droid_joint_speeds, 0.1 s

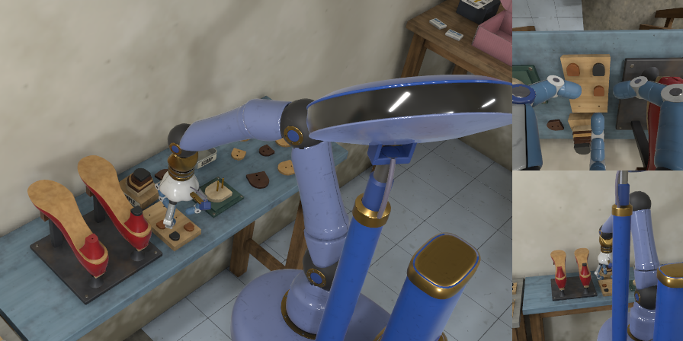R joints -7 15 3 117 -3 45 -45, 457 68 99, 6 -1 -100, 53 85 2, 43, tips 0 -30 132, 25 14 133, -26 15 132. Torso joints 479. Base. Camera -392 917 1373, 44 -59 -68, -73 -67 12

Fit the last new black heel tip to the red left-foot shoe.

[0.04, 0.29, 0.01, 0.15, 0.02, -0.44, -0.06, 0.70, 0.000, 0.000, 0.000, 0.000, 0.000, 0.000, 0.000, 0.000, 0.000, 0.000, 0.000, 0.000, 0.00]
